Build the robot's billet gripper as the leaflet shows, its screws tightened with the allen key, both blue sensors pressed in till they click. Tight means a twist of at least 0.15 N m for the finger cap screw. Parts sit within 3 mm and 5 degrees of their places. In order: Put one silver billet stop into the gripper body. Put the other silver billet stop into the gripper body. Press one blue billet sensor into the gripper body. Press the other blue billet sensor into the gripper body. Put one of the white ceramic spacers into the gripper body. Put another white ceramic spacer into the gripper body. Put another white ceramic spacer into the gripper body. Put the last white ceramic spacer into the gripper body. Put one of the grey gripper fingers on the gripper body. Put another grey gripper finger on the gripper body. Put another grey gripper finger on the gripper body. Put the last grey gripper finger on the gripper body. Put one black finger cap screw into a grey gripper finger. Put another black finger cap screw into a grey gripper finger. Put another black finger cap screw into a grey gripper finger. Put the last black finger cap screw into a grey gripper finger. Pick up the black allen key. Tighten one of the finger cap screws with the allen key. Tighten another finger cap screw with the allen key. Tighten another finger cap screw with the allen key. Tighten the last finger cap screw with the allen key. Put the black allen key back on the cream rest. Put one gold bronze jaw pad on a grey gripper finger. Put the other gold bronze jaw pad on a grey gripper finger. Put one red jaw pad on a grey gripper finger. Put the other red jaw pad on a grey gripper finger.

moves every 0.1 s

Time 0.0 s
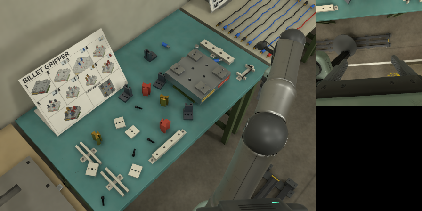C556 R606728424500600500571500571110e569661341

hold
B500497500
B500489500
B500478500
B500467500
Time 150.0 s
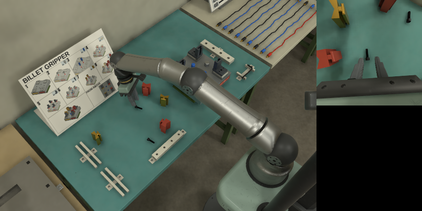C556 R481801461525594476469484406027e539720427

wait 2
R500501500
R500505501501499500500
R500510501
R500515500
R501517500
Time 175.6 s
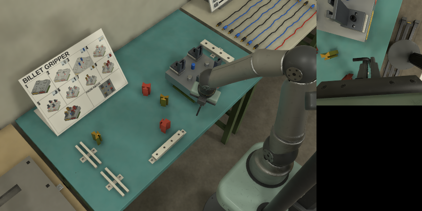C556 R551781443502597526591509459006e601659392

R457505459515495491500e471506507
R457505459515496492500e461511512
R457505460516496492500
R457506459516496492500
R456508459515496492500
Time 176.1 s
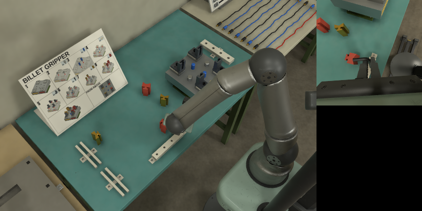C556 R528784420514583554595504470006e578665395

R457509460514496493500
R461509462511497495500
R467509467507498496500
R477509477e472521493
R486508486501499500500e483514497
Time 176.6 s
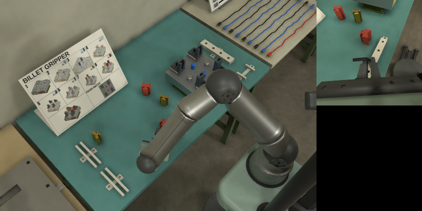C556 R508789401518571568597500474006e552680390

R494504493
R498502497500500500500
R499501500
hold
hold
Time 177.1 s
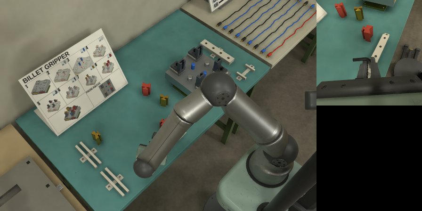C556 R507790399518571568597500475006e550682389

R500503501
R500506501
R500507501
R500507500
R500509500
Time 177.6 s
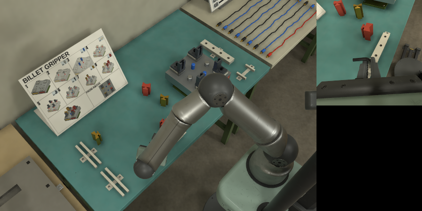C556 R507793400518571568597500475006e548684390

R500510500
R500506500500500499500
hold
hold
R500500500500500500522
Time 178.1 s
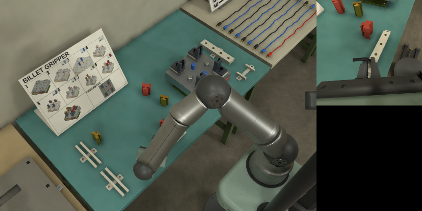C556 R507795400518571568597499475006e547685390

hold
hold
hold
hold
hold
R498494494
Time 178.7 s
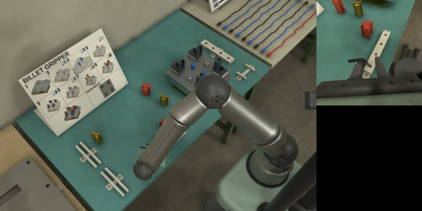C556 R506795400518571568597499475028e547685390

R497487489
R497480490498499499500
R498476494496496497500
R499483498490490492500
R499492500485484487500e515492519
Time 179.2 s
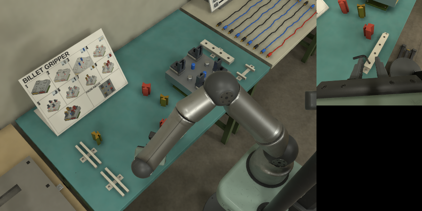C556 R505786396518573566598495480028e553680390

R498497502482480485500e514495524
R498497502481478486500
R498498502480477487500
R498498503481476488500
R498498503481475490500
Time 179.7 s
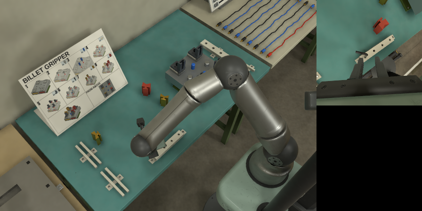C556 R504784397517589541590469531028e560677402

R499498503481475491500e513501527
R498499503481475493500
R498499503481474494500
R498499503481473496500e511509531
R498500504482474497500
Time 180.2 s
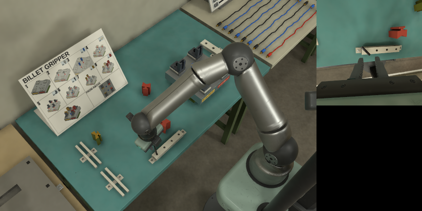C556 R503783398515598515557479579028e567680418

R498501503484476499500
R498502502486479500500
R499503502490485500500
R499504501494491500500e502510515
R500502500497495500500
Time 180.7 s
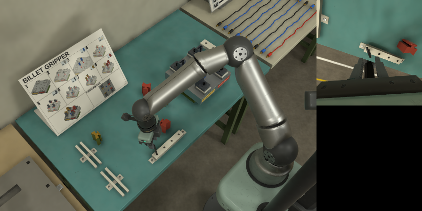C556 R502784399513599498528498596028e570686430

R500501501
hold
hold
hold
R500501501498496500500
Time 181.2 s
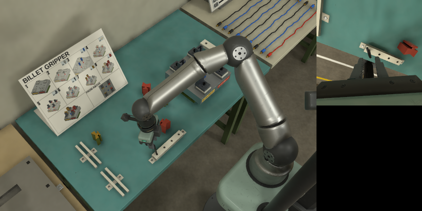C556 R502785399514599496526500597028e570686431

R501503501497492501500
R501504502496490501500
R501505502496489500500
R501509501496490500500
R502513499497493501500
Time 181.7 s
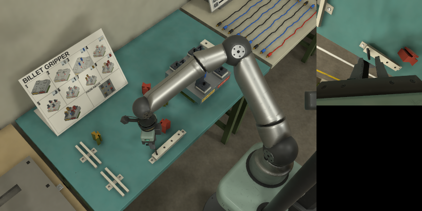C556 R503788400514599492508507599028e570690435

R503517499
R503520499500499500500e494510506
R502518498
R502513499
R502507499
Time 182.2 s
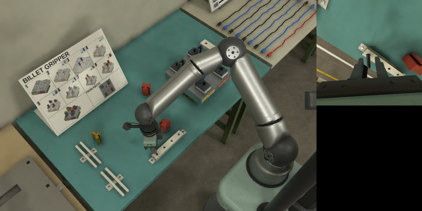C556 R504797400514599491504508600028e568695438

hold
hold
hold
R500500500500500500472
hold
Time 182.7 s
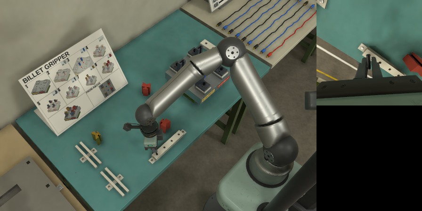C556 R504797399514599491504508600011e568695438

hold
hold
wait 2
R499495501
R498489501
R498484501
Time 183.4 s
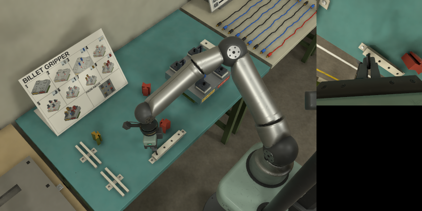C556 R504795400514599491505508600005e568694438

R498481501
R499483501
R500488500
R500494500
hold
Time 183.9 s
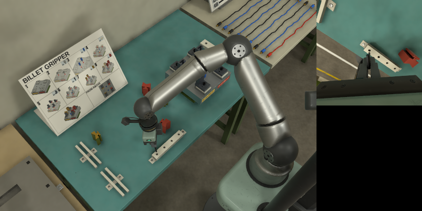C556 R503787400514599491504508600005e571690436

hold
hold
Re500496495
Re498486482
Re497478471
Re496478468
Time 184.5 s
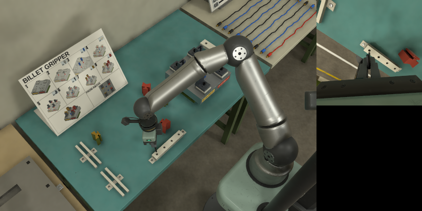C556 R503788400514599491504508600005e570685429

Re496481469
Re496483469
Re496486470
Re495488471
Re495490472
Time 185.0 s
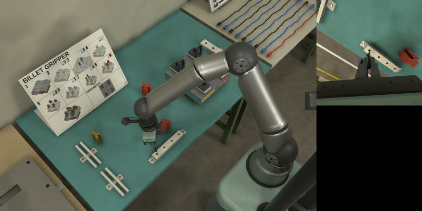C556 R503788400514599491504508600005e568676412

Re495492473
Re495493474
Re495495475
Re495496476
Re495497476
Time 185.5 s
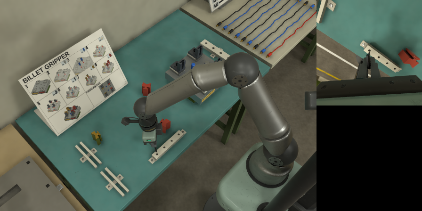C556 R503788400514599491504508600005e565673398

Re495498479
hold
hold
hold
R504495505
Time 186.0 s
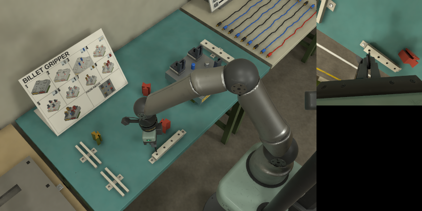C556 R503788400514599491504508600005e564672393

R510489512500498500500
R518484522499492501500
R524482530499486503500
R529480539499480504500
R533479543499476504500
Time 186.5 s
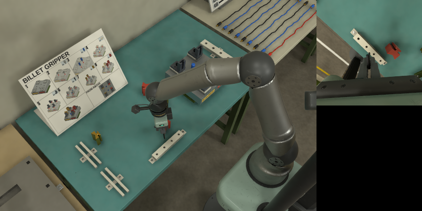C556 R514779414511599492484509598005e576666396

R535479544500474504500
R535480545500474504500
R535481545500473504500
R535482545500473503500
R535481545501474503500
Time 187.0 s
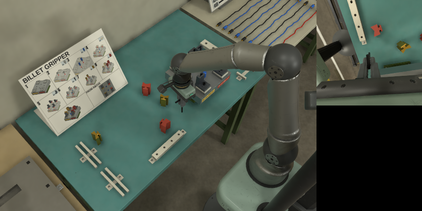C556 R533768439506600496438507578005e592661397

R535482546501474503500
R536484546501473503500
R535485545501474503500
R532487541501478502500
R527490535501484502500
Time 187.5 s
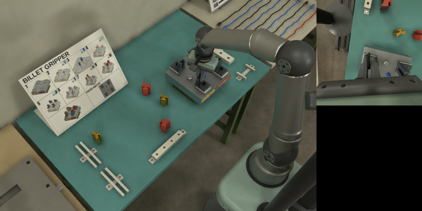C556 R552759463501600499409502540005e600660399

R519496525501491501500
R512500515501496500500
R505501507
R502500503
R501500501
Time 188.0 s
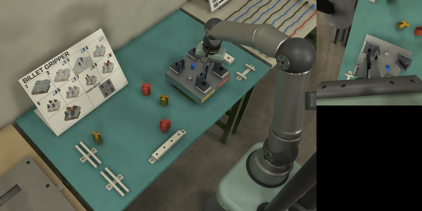C556 R558758471500600500405500532005e601661402

hold
hold
hold
R499506500500506500500
R499513500500512500500
R499515500500514500500
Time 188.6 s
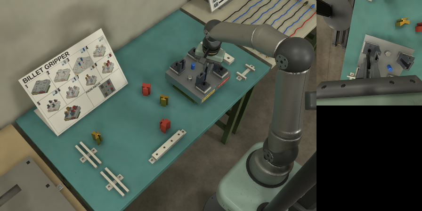C556 R558760471500600500408500538005e600661403

R500513500500512500500
R500507500
R500502500500502500500
hold
hold
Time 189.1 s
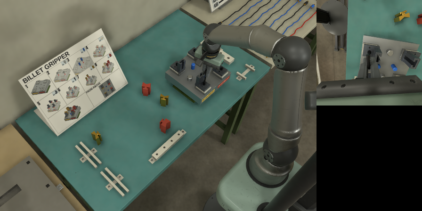C556 R558765471500600500414500551005e599662404

R499502500
R499503500
hold
R500501499
R501501499
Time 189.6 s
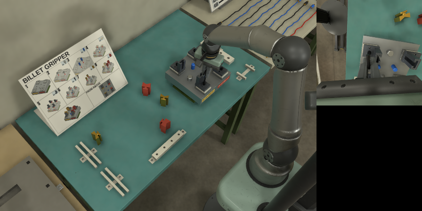C556 R558766471500600500414500551005e599662404

R501501500
R500502500
R500503500
R500503500
R500501500
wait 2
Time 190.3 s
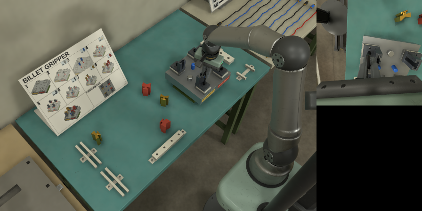C556 R558767471500600500414500551005e599662405

R500501500500523500500
R499501500500546500500
R499501500500555500500
R500501500500558500500
R500501500500559501500
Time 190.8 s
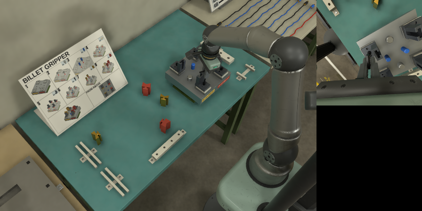C556 R558767472500600500464500593005e597662404

R500501500500558501500
R500501500499558500500
R500501500499559500500
R500501500500559500500
R500501500500558500500e491501496
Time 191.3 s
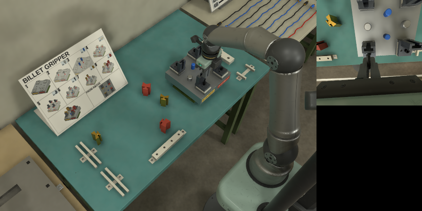C556 R558767472500600500568500573005e594662402

R500501500499558500500
R500501500500558500500
R501501500500558501500
R501501500500558501500
R500501499500559500500
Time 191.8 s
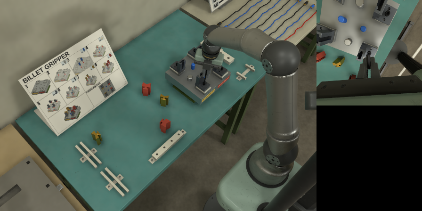C556 R558767472500600500592500460005e591662400

R500501499500559500500
R500501499500558500500
R500501499499558500500
R500501499499558500500
R500501499500558500500
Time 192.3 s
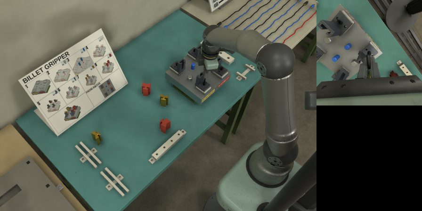C556 R559767472500600500504500400005e587663399

R500501499500558500500
R500501499500557500500
R500501499500553500500
R500501499500545500500
R500501499499526500500
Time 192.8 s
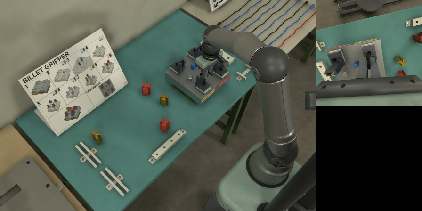C556 R558767471500600500417500444005e583664396

R500501500499509500500
hold
hold
R500496499500496500500
R500491499500490500500
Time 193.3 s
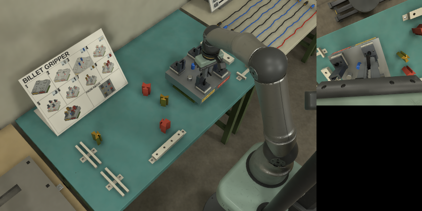C556 R558766471500600500414500449005e583664396

R500492500500471500500
R500498501500451500500
R501501501500443500500
R501500500500442500500
R500499500500442500500
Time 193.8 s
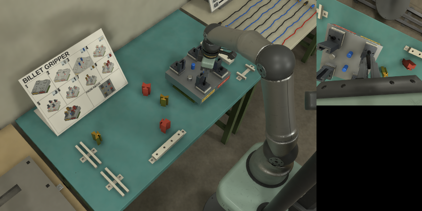C556 R559765471500600500482500402005e587663397

R500500501500442500500
R500500501500442500500
R500500501500442500500
R499500500500442500500
R499500500500442500500
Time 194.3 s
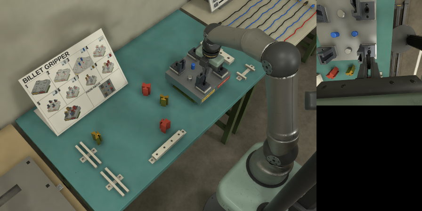C556 R558765472500600500581500441005e591662399

R500500500500442500500
R500500500500442500500
R499500500500442500500
R499500500500442500500
R499500500500442499500
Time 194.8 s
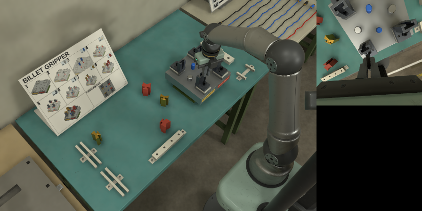C556 R558765472499600500589501546005e594662401

R500500500500442499500
R500500499500442500500
R500500499500442500500
R500500500500442500500
R500500500500442500500
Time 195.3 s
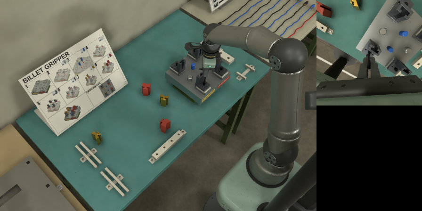C556 R558765472500600500497500600005e596662403

R501500499500442500500
R500500499500443500500
R500500500500448500500
R500501500500456500500
R500502500500474500500
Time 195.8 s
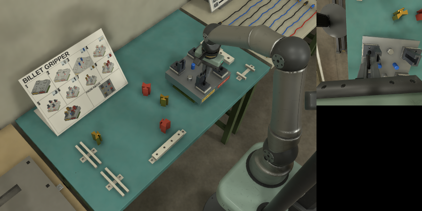C556 R558765471500600500414500551005e599662404

R500503500
R501504500
R501505500500500500500
R500505500
hold
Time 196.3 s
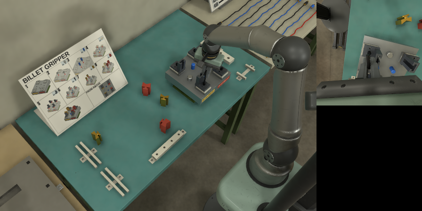C556 R558766471500600500410500544005e599662404

hold
R501502500
R501499501
R500500501
R499501501
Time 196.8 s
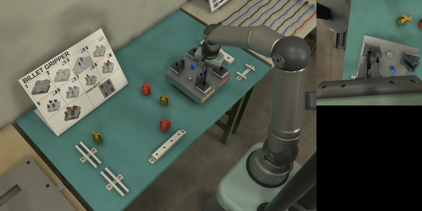C556 R558766472500600500410500544005e599662404

R500501500
hold
hold
R501501500
R501502500
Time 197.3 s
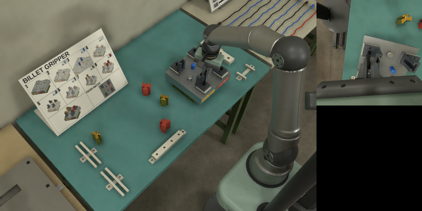C556 R558766471500600500410500544005e599662404

R500503500
R500503500
hold
hold
R500501500500523500500
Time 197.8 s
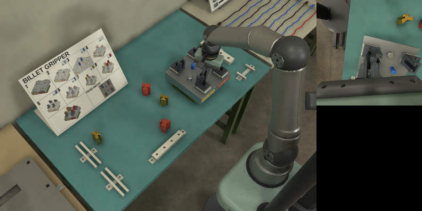C556 R558767471500600500413500549005e598662405

R500501500500546500500
R500501500500555500500
R500501500500557500500e492501496
R500501500500558500500
R500501500500558500500
